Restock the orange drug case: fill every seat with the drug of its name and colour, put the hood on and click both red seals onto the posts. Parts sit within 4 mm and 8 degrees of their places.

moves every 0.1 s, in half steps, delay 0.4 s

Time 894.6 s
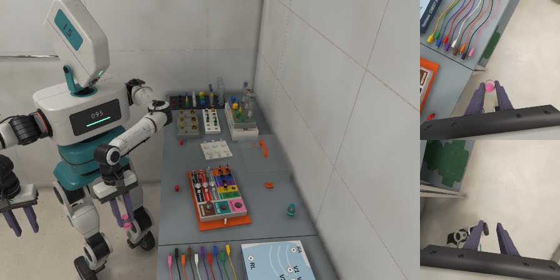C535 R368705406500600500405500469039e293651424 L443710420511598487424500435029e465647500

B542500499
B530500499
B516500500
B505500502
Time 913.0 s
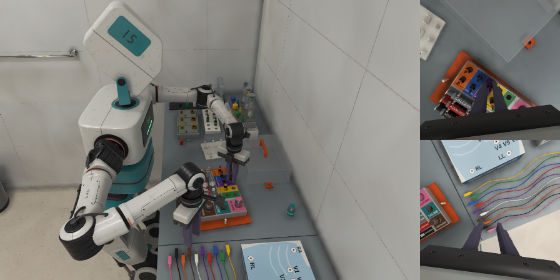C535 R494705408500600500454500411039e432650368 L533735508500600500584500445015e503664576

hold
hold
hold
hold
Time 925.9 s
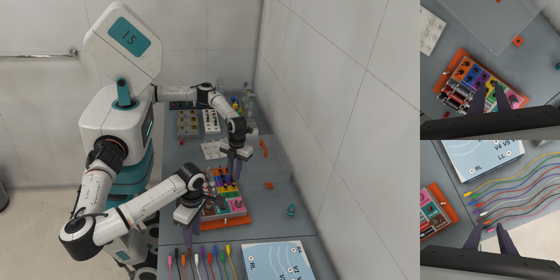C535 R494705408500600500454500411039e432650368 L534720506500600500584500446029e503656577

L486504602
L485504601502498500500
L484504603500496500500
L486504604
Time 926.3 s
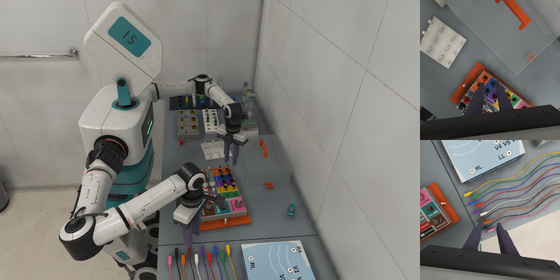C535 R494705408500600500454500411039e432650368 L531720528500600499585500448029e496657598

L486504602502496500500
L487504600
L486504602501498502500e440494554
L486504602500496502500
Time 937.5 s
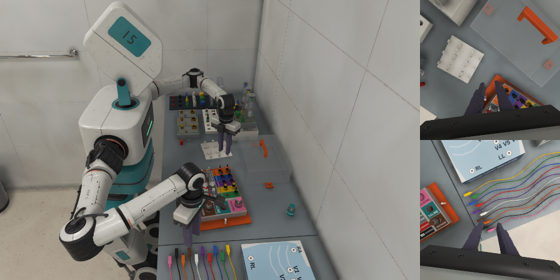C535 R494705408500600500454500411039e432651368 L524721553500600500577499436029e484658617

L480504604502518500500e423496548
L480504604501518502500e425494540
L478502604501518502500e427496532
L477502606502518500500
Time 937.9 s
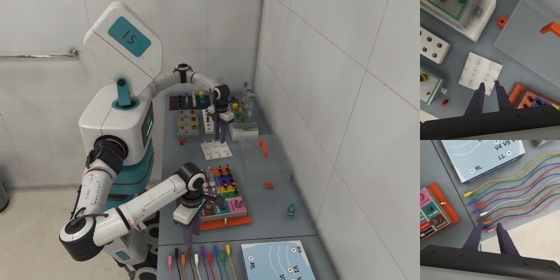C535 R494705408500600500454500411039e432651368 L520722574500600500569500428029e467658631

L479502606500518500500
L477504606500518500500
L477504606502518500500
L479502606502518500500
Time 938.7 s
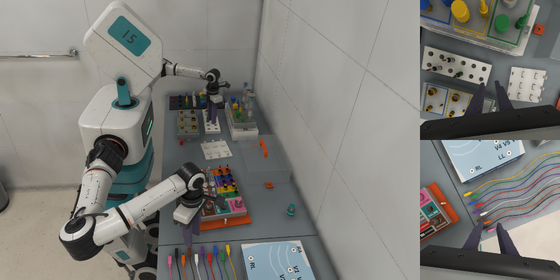C535 R494705408500600500454500411039e432650368 L510723624500600500545500411029e437657642

L495502530
L498500510
hold
hold
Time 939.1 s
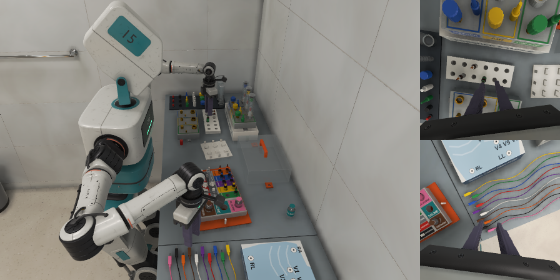C535 R494705408500600500454500411039e432650368 L506724641500600500535500406029e431657642

hold
hold
L502500499
hold
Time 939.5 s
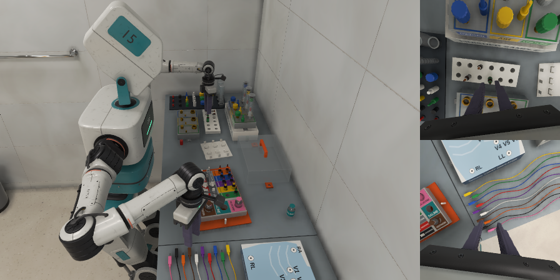C535 R494705408500600500454500411039e432650368 L506724642500600500535500406029e431657642

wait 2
L500516500
L500532500
L500542500
L500544500
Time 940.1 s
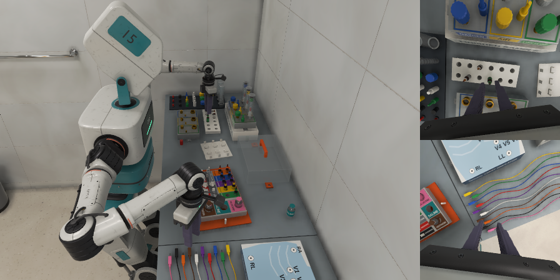C535 R494705408500600500454500411039e432650368 L506724642500600500535500406029e431657642

L500538500
L500530500
L500516500
hold
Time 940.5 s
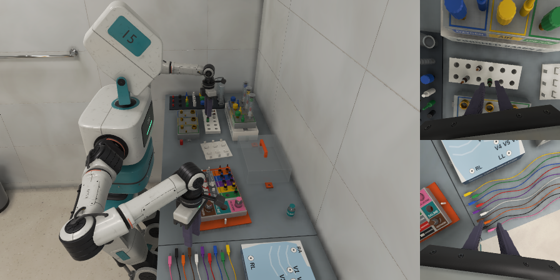C535 R494705408500600500454500411039e432650368 L506731642500600500535500406029e432657642

L500500500
L500500500500500498483
hold
hold
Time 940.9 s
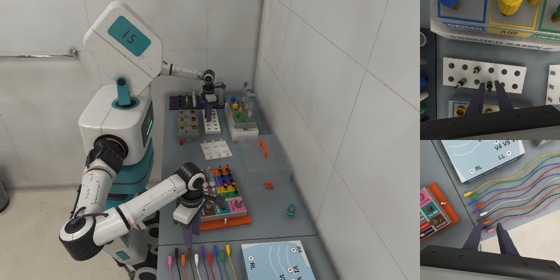C535 R494705408500600500454500411039e432650368 L506736642500600500535500406029e432657642

hold
hold
hold
hold
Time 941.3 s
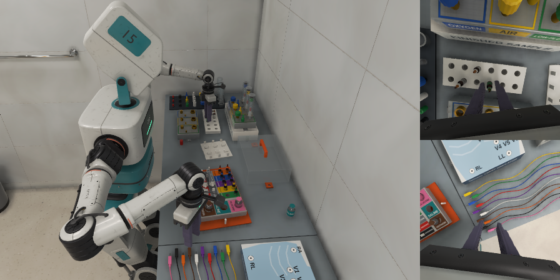C535 R494705408500600500454500411039e432650368 L506736642501600500535500406017e432657642

hold
L500472498
L502444490
L504432464500502502500
L509434434
L514450413500502500500
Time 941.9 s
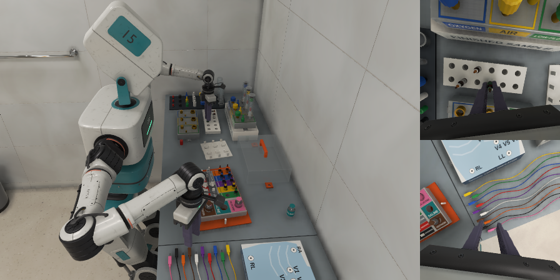C535 R494705408500600500454500411039e432650368 L506734642501600500535500406015e431657642

L515470401500502500500
L514482395500504500500
Re500500502 L515488393e551496491
L517490393500504502500
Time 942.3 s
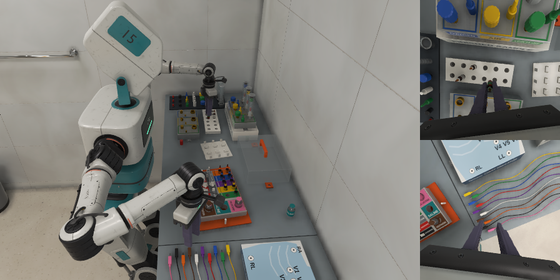C535 R494705408500600500454500411039e432650368 L508720629500600500534500406015e434657642

L517490393
L515492393498502500500
L517492393498504500500
Re500502500 L517494393e576492466
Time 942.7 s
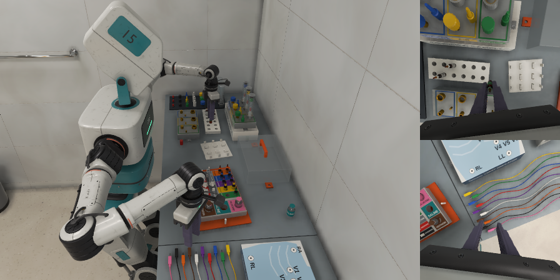C535 R494705408500600500454500411039e432650368 L511717606500600501531501405015e445656640

L515494393498502500500
L514492395498504500500
L516492395
L517492393498502500500
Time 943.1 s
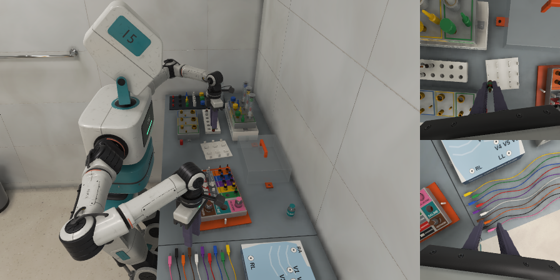C535 R494705408500600500454500411039e432651368 L515715582500600501529501404015e462656634

L517492393498504500500e571488432
L517492393
L514492395500502500500
L517492393498504500500
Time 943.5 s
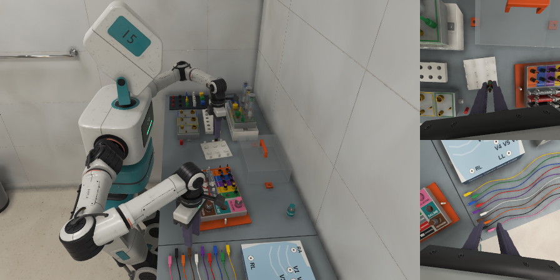C535 R494705408500600500454500411039e432651368 L518714561500600501528501404015e479655622

L517492393
L516494395499504498500
L516496395
L515500393500502500500
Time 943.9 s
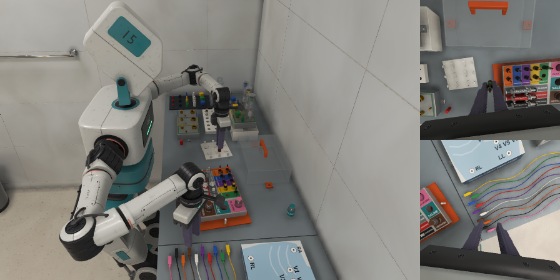C535 R494705408500600500454500411039e432651368 L521712535499600501525501403015e493652603

L515506393500504500500
L516520397
L516534407
L513546429499502498500
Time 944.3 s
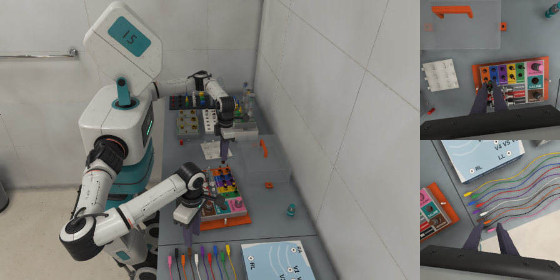C535 R494705408500600500454500411039e432651368 L525711511499600501523501403015e502651581

L509554455
L505554479
L502546492
L500528498
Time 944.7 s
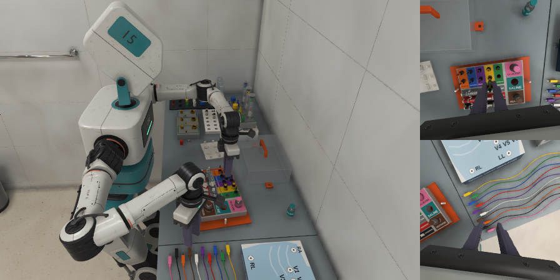C535 R494705408500600500454500411039e432651368 L527716492499600501521502402015e504654561

hold
hold
hold
hold
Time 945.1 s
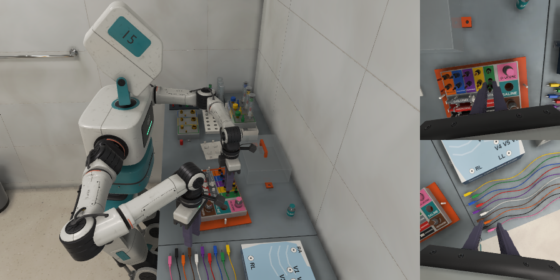C535 R494705408500600500454500411039e432651368 L528727488500600501521501402015e503659558

hold
L500500502
hold
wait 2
L500506500498500500500
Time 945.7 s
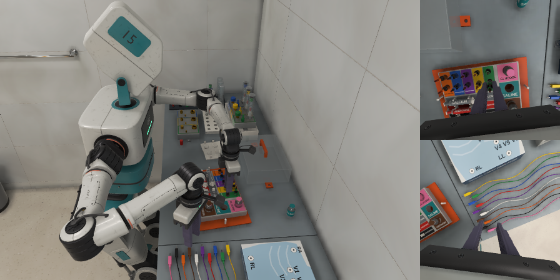C535 R494705408500600500454500411039e432651368 L528727488500600501521501402015e503659559

L500512502
L500516502
L500514500
L500508498
hold
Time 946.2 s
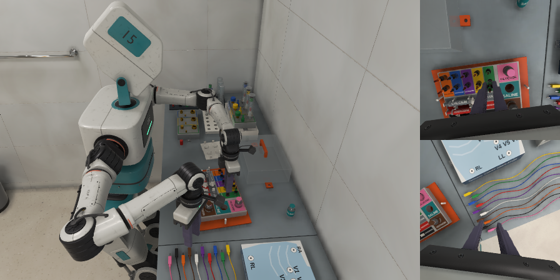C535 R494705408500600500454500411039e432651368 L528729488501600500521500402015e503660559

hold
hold
L500510500
L500518500
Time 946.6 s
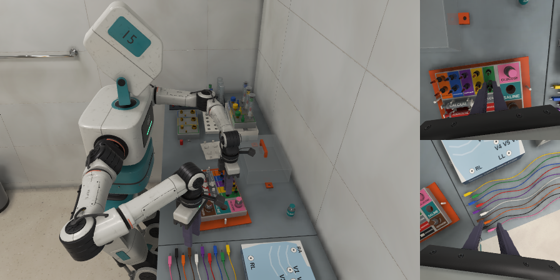C535 R494705408500600500454500411039e432651368 L528730488501600500521500402015e503661559

L500520500
L500518500500502500509
hold
L500504500500500500500
hold
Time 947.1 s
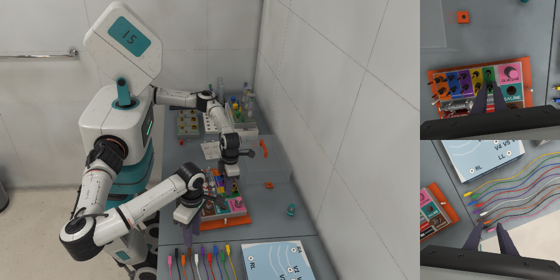C535 R494705408500600500454500411039e432651368 L528733488501600500521500402015e503662559

hold
hold
hold
hold
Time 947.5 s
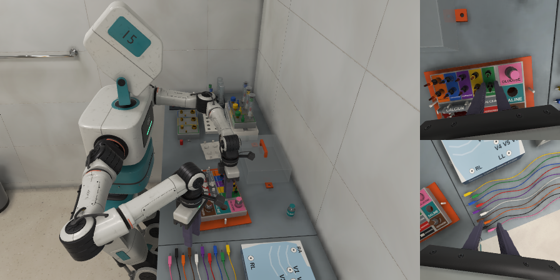C535 R494705408500600500454500411039e432651368 L528735488501600500520500402024e503663559

hold
hold
hold
hold
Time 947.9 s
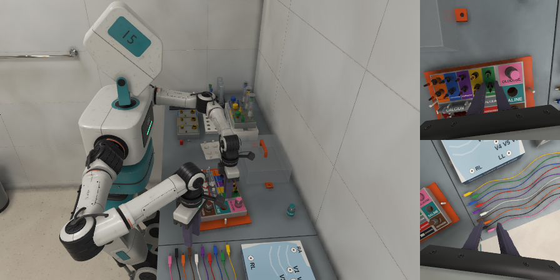C535 R494705408500600500454500411039e432651368 L528735488501600500520500402024e503663559

hold
R516486510500498498509 L500472500
R536476523499496496500 L500442502
R561490537497492493500e558456518 L497422514
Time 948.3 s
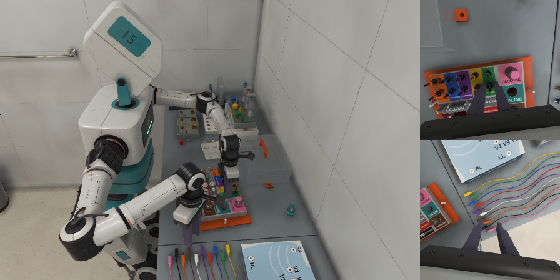C535 R494705408500600500454500411039e432651368 L528735488501600500520500402024e503663559

R581510550497490493500e572452525 L493418531
R588520553498490491500e579458533 L484438560
R590524556498490489500 L476468587
R592522556498488489500 L472484600
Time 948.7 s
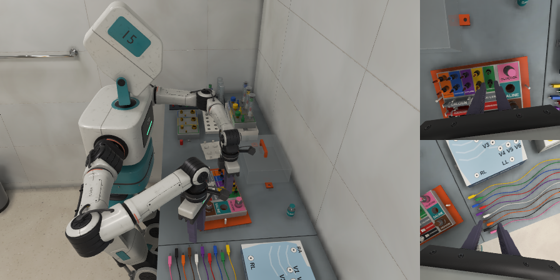C535 R504703414503600499458500409048e440645370 L527722490501600500520500402024e504657561

R592522556498488489500 L472488602
R592522556498488489500 L472490602
R590524556499488487500 L472490602
R592524556499490487500e565498556 L474490603
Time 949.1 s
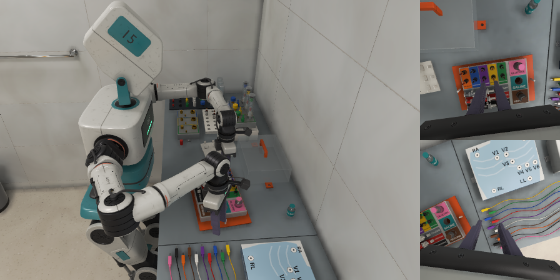C535 R524707426509600498466501406048e458638378 L522714509501600500520499402024e502653579

R592522554498490489500e564498562 L474490603e450494591
R592522554496488489500 L472490602e442492589
R590522556496488489500 L472490602
R590522556498490489500 L472492602
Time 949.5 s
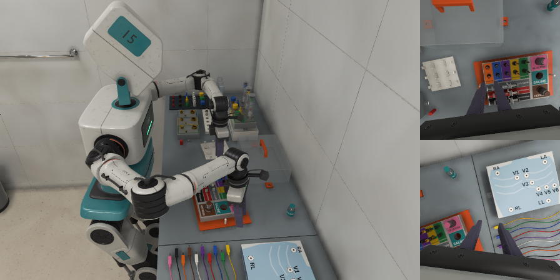C535 R544713438517599497474502403048e474637390 L517712532501600499520499402024e495653601

R592522556499490487500 L472490600
R592522554499488487500 L472490600
R592522554498488489500 L472490602
R590522554496488489500 L472490602
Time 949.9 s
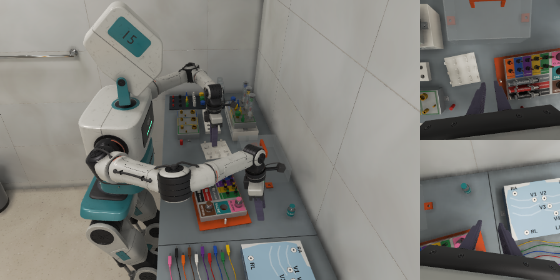C535 R561717448522597497481501402048e487639405 L512710551501600499520499402024e481653620

R586520553496490489500 L474490601
R570516541498492491500 L475490599
R551512528500494492500 L474490595
R527506515 L478492575
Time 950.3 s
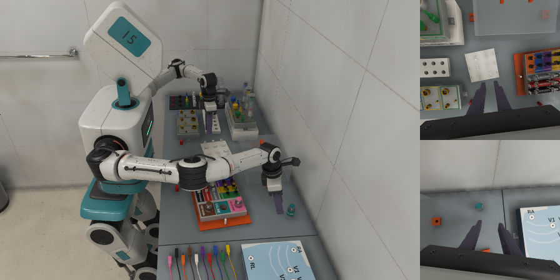C535 R581722461529596498490501400048e497647425 L505707574501600499520499402024e461654634

L486494552
R502502499 L494496527
L498498510
hold
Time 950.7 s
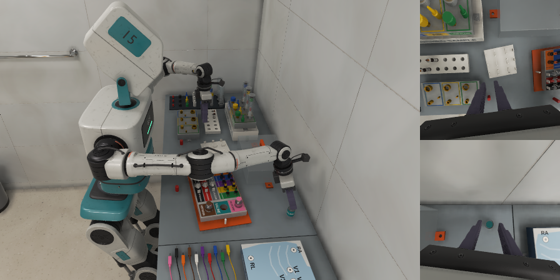C535 R592724467534594498494500400048e500654440 L500705594501600499520499402024e443655641

hold
hold
hold
L500502498
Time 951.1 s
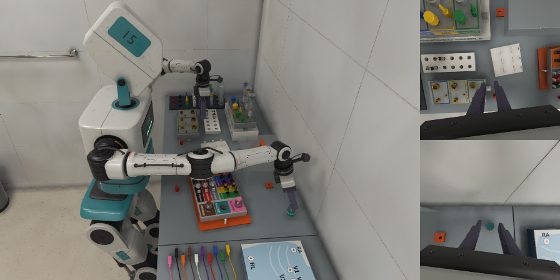C535 R592725467534594498494500400048e500654440 L499705598501600500520500402024e440656641

L502502499
hold
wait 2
R498522500
R498546500
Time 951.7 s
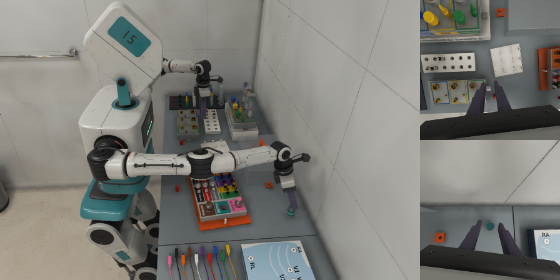C535 R592725467534594498494500400048e500654440 L500705597501600500520500402024e441656641

R500554500
R500544500
R500524500
R498508500
hold
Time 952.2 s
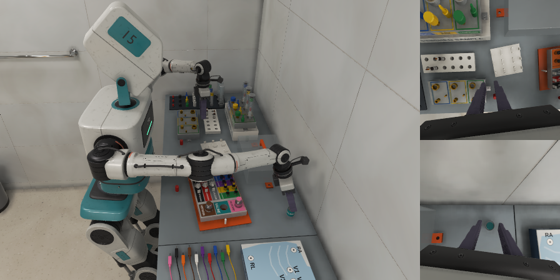C535 R592731467534594498494500400048e500658441 L500705597501600500520500402024e441656641

R500500498500498500477
hold
hold
hold
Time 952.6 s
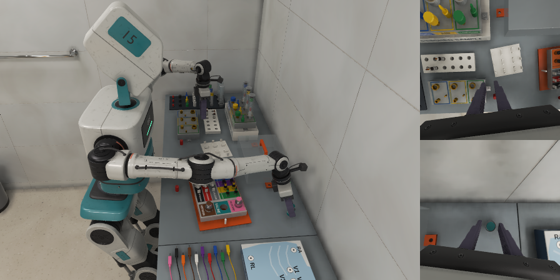C535 R592736467534594498494500400048e500660441 L500705597501600500520500402024e441656641

hold
hold
hold
hold
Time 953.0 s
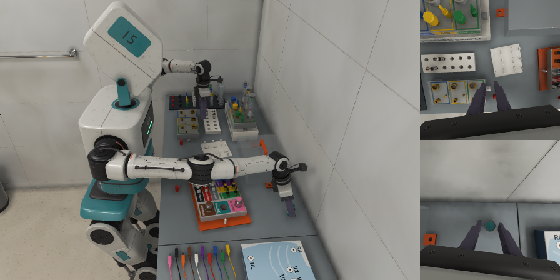C535 R592736467534594499495500400036e500660441 L500705597501600500520500402024e441656641

R492476500
R479452501
R456438502
R436436503e482428428
R419444504500500502500
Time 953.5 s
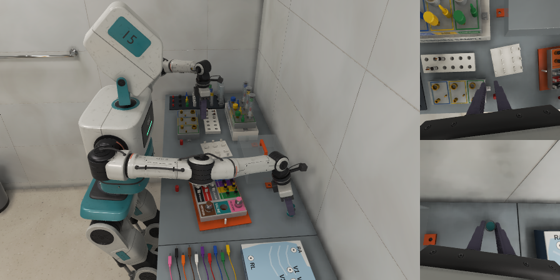C535 R591734467534594499495500400029e500658439 L500705597501600500520500402024e441656641

R409456503
R403472504
R400482505
R398488505
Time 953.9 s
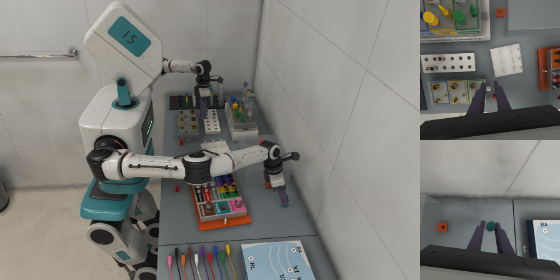C535 R579720468535594498495500400029e496644424 L500705597501600500520500402024e441655641

R398492505
R398498505e473474467
R398500505e475474474
R400502505
